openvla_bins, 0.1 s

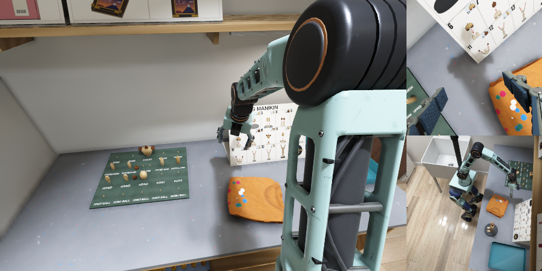R 127 30 750, 3 54 84, 95 25 -19, 99. Base. Head 3 39. Camera 1493, 0 -78 -63

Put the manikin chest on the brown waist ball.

109 128 135 130 125 125 183 128 128 128 128 128
